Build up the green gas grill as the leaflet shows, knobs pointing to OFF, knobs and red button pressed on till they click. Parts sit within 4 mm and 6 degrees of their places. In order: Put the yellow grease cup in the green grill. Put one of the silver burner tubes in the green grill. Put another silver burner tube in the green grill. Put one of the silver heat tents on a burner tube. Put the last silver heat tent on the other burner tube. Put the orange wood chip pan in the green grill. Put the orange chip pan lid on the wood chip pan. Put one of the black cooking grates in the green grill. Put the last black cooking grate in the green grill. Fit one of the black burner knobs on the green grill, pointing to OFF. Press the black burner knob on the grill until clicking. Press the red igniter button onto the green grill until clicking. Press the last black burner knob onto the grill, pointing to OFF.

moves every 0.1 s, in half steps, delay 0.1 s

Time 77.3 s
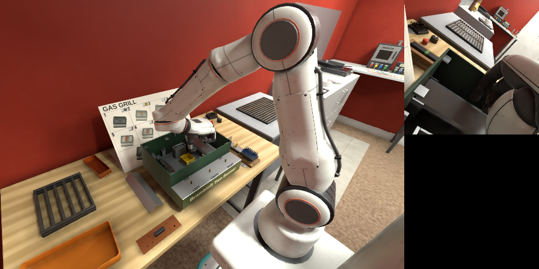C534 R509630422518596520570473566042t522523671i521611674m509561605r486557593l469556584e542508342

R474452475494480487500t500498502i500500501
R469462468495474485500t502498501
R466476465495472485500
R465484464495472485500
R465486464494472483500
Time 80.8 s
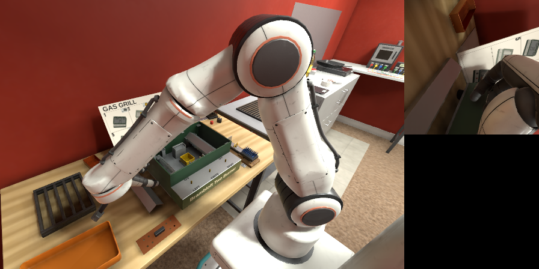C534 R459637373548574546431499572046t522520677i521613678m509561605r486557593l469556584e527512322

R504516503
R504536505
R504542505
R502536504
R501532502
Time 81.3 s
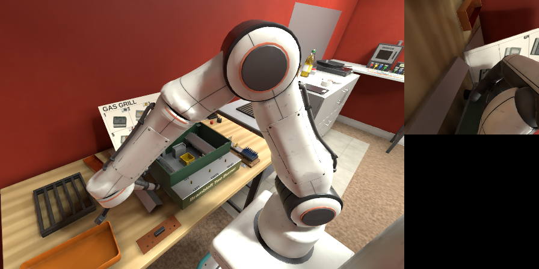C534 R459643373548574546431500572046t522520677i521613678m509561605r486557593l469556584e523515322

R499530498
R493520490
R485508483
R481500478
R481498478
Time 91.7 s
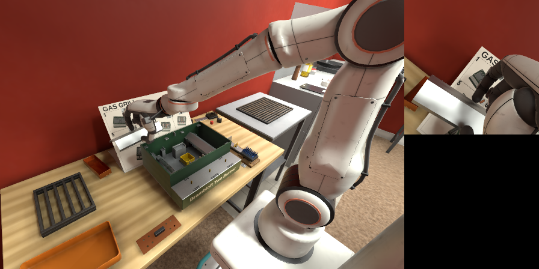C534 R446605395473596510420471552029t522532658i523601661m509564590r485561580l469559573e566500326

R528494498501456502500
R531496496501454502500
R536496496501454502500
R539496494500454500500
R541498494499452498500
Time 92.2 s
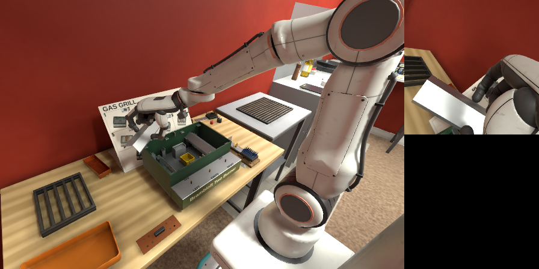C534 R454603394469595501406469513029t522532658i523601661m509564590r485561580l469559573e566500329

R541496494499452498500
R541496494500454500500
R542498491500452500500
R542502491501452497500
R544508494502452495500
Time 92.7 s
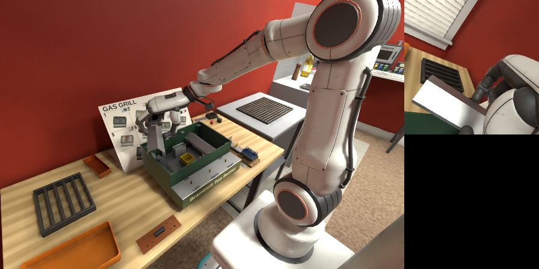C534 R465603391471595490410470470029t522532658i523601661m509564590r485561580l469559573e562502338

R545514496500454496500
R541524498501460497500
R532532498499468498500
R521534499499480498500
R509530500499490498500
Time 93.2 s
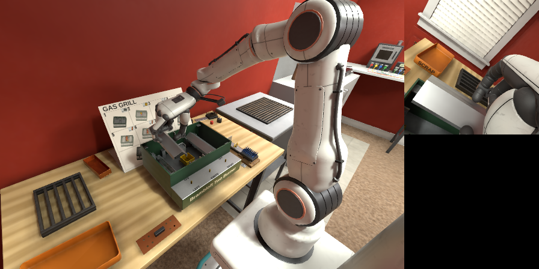C534 R477608390479596483427473437029t522532658i523601661m509564590r485561580l469559573e557505348

R504516498
hold
hold
hold
hold
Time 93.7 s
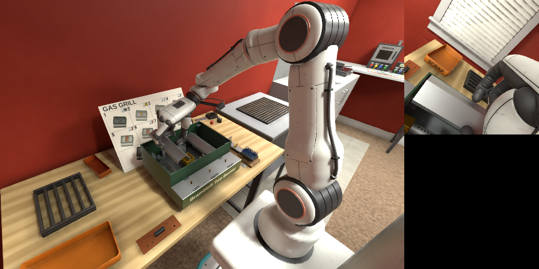C534 R478612390480596481430473434029t522532658i523601661m509564590r485561580l469559573e555507351

R505504496499500498500
R505512493497500495500
R505528493
R503542496
R502550499
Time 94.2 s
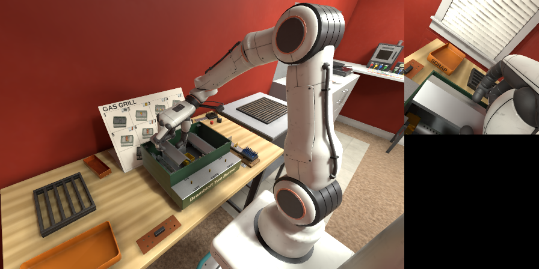C534 R478617388483596480429474434029t522532658i523601661m509564590r485561580l469559573e554507352

R500548500
R502538499
R504526498
R504514498
hold
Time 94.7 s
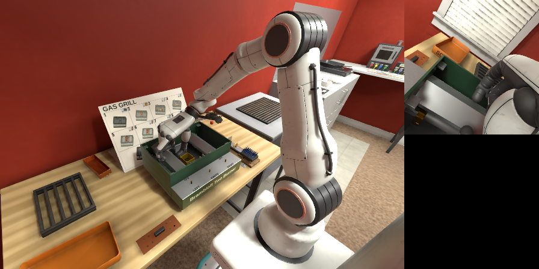C534 R478628388483596480430474434029t522532658i523601661m509564590r485561580l469559573e551510358

hold
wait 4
R501500502
R501506502
R502510499
R504510498
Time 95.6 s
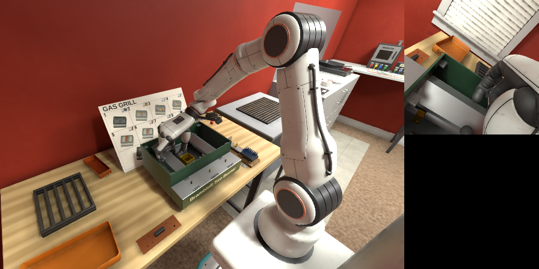C534 R478629389483596480429474434029t522532658i523601661m509564590r485561580l469559573e551511359

R502508499
R502506499
R502506499501498502500
R502506499
R502498499
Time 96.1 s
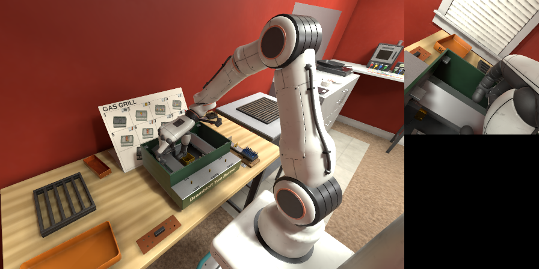C534 R478632389482596480430473434029t522532658i523602661m509564590r485561580l469559573e550512360

hold
Rt499512497i502488496m500500499
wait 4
R503498501
R504498503
R505498502
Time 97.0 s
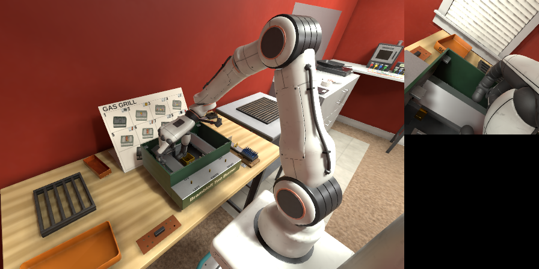C534 R478632389482596480430473434029t522533658i523602661m509564589r485561580l469559573e550512360

R505498502t499508498i501490497
R505498502t500502499i501496499
R505498502500500500500t500499501i500500501l500500501
Rt498498502i500500503l500500501
Rt498496505i499501504l501500500
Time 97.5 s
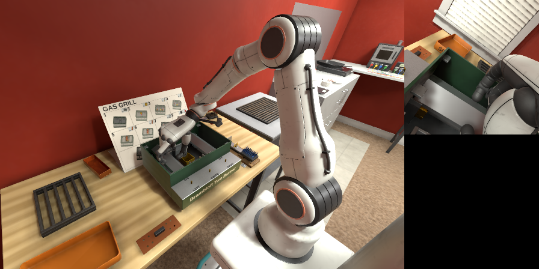C534 R479632389482596480430473434029t522534658i523604662m509564589r485561580l469559573e550512360

Rt498496507i499503506m500499503r500499502l501499502
Rt499497505m500498509r501496505l501497504
Rt500498503i500502502m500497511r500497509l502496505
Rt501498501i500501500m500499510r500500506l501498506
Rt502497501m500500507r500500504
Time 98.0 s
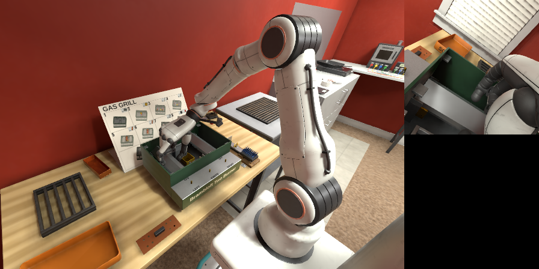C534 R479632389482596480430473434035t520528666i522607669m509562598r486558585l469556577e550512360

Rr500500503l500501504
Rt500499500m500500502r500500503l501500503
Rm500500501r500500503
Rr500500503l501500502
Rr500499502
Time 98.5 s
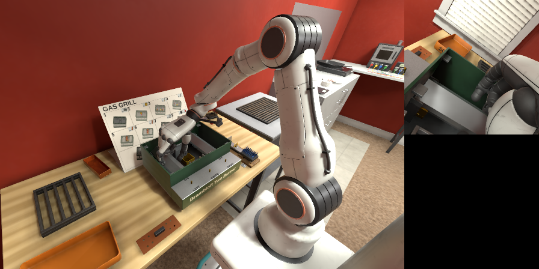C534 R479632389482596480430473434037t521526667i522608668m509562605r486558592l470556583e550512360

R502496499l500500501
R502480499
R502462499
R502446499
R502440499
R502450499
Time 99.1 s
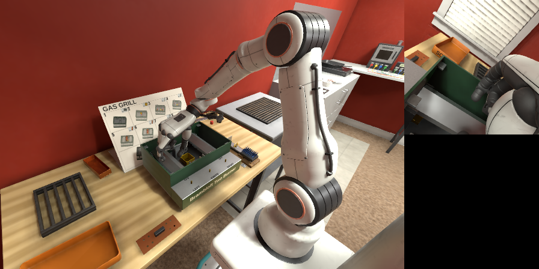C534 R479624389482596480430474434037t521526667i522608668m509562605r486557594l470555585e552510357

R502466499
R500484500
hold
R502500499
hold
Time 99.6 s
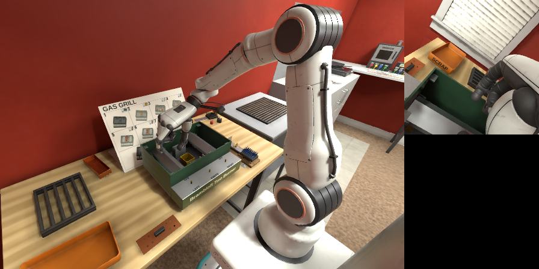C534 R479617390482596480430474434037t521526667i522608668m509562605r486557594l470555585e554508353

hold
Rt501495503i499506504
Rt502485508i498519509
Rt501472510i500528509
Rt498469505i501530502
Rt498477500i501516499
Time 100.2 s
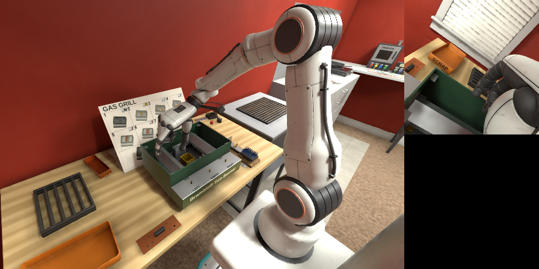C534 R479617390482596480430474434066t523508675i520629678m509562605r486557594l470555585e554508353

Rt500488498i500509498
hold
hold
Ri501500500
hold
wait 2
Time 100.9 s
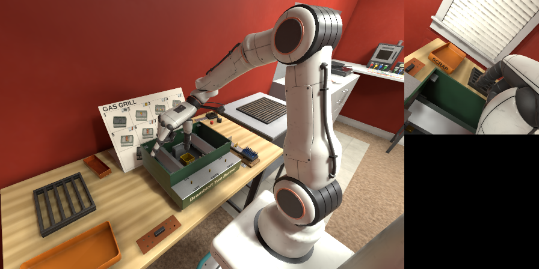C534 R479617390482596480430474434099t522485675i522648676m509562605r486557594l470555585e554508353

R497482499t500509502i500490502
R491466500t499515502i499484502
R473452500505498502500t499516501i499484501
R453450500510498502500t500511500i500488500
R434456501514498502500t500510500i500488500
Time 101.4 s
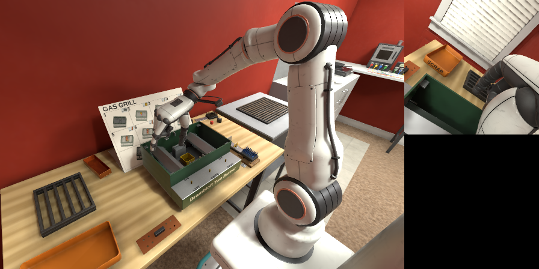C534 R475609390482597483431475433073t521501677i521630678m509562605r486557594l470555585e555507351

R422468500515498504500t500512500i500488500
R418476500515498504500t500511500i500488500
R418480500516498506500t500510500i500488500
R416482500517498507500t500509500i500495500
R418484500518498505500t500509500i500495500
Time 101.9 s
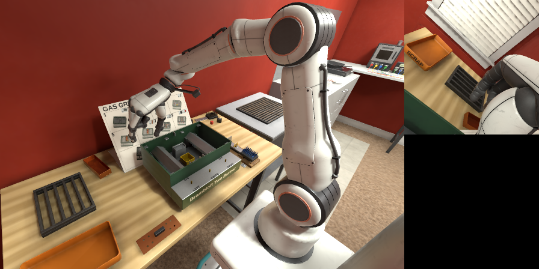C534 R453602391480598496433484428047t521517677i521611678m509562605r486557594l470555585e549507349

R416484500518498505500t500499500i500497500
R418484500517498507500t501505499i501489499m500500498r500500498l501500498
R419482501517498507500t500503500i500498500m500500501r500500501l501500500
R417482502519496507500t500501500m500500501r500500501
R419484501519496507500t499502500l500500501
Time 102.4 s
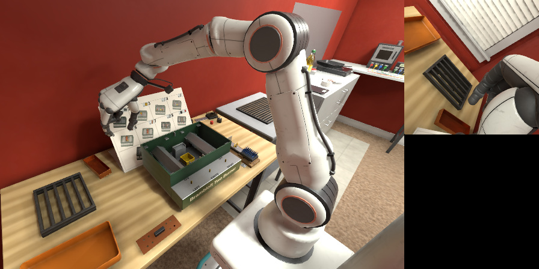C534 R429597392477597511435493424037t522525677i522604678m509562605r486557593l470555584e540511350

R418484500519498507500t500502500
R416486500518498505500
R417492502516498506500
R421510502517498507500
R429530501516498506500
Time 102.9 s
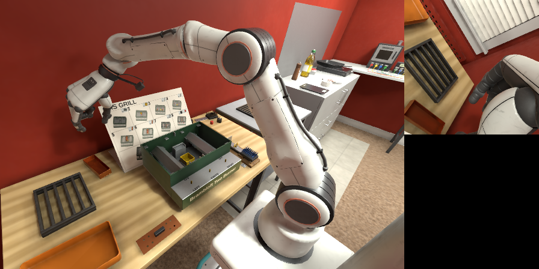C534 R405595394474593525437504422036t521526677i521606678m509562605r486557594l470555585e527518351

R453556500512498506500
R479576501
R496584502
R503588501
R505586502
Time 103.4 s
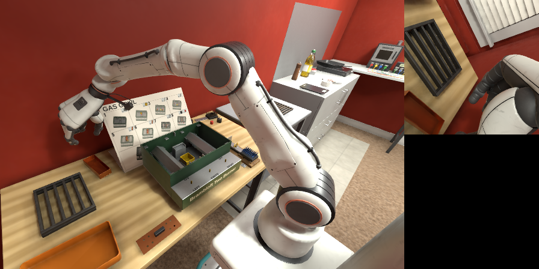C534 R395613394472591531438507422036t521526677i521606678m509562605r486557594l470555585e518526353

R505582502
R503572501503500501500
R503558501
R504540498
R506528499
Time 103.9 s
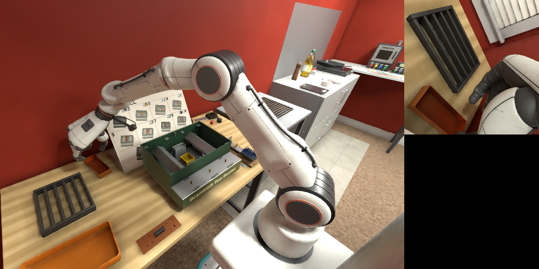C534 R395633394472590532438508422036t521526677i521606678m509562605r486557594l470555585e514530355

R504512500
hold
R502496499
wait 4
R503496501
hold
hold
hold
R503514501
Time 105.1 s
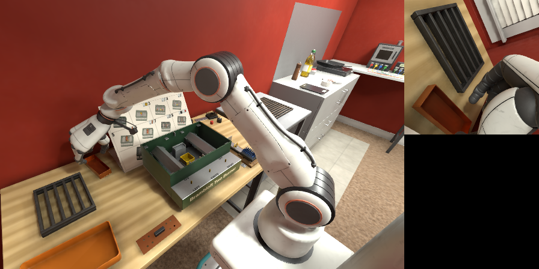C534 R396635394471590532438508422036t521526677i521606678m509562605r486557594l470555585e514531356

R503530501
R504536503
R504532503
R504526500
R504526498500502500500
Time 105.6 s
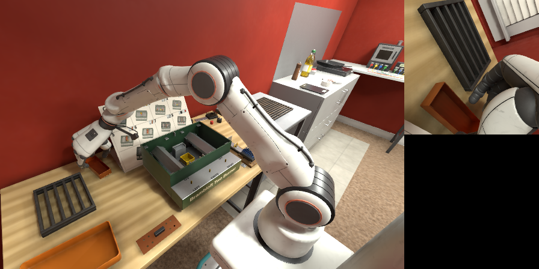C534 R396643395471590532438508422036t521526677i521606678m509562605r486557594l470555585e512534357

R502522499
R502518499
R503508501
hold
hold
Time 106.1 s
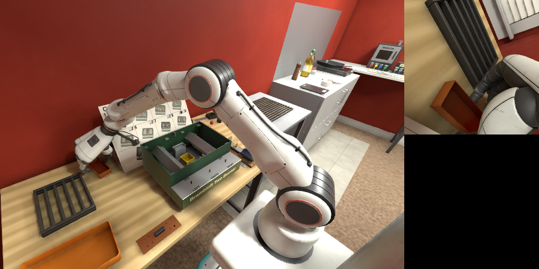C534 R396649395472590532437508422036t521526677i521606678m509562605r486557594l470555585e510536358

Rt500503500i500497500
Rt500505500i500495500
R502498499t500505500i500495500
Rt500505500i500499500
Rt500504500
Rt500503499i500495499r500500499
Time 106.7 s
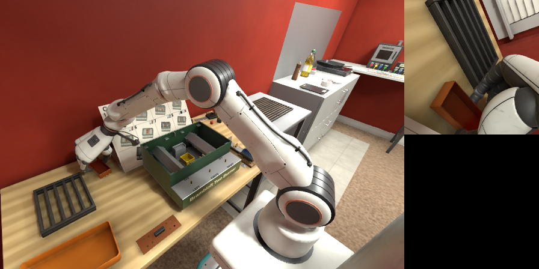C534 R396649395472590532437508422029t522531677i522603678m509562605r486557594l470555585e510536358

Rt501508498i501488498m500500496r500501496l500501497
Rt501514497i502482496m500499495r500500496l501500496
Rt501516497i502482497m500500495r500500496l501501496
Rt501517497m500500495r500500496l501501496
Rm500500496r500500496
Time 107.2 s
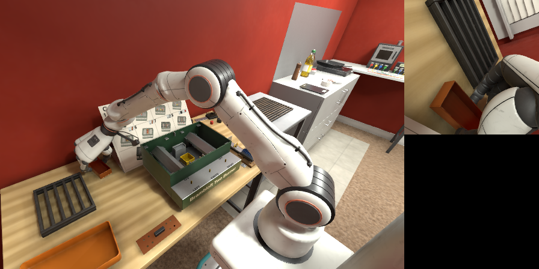C534 R396649394472590532437508422026t522533676i522600678m509561600r486557589l470556580e510537358

Ri502484496m500500496r500501496l501501497
Rm500500496r500501496l500501497
Rm500500496r500501496l500501497
Rm500500496r499501496l500501497
R504494498
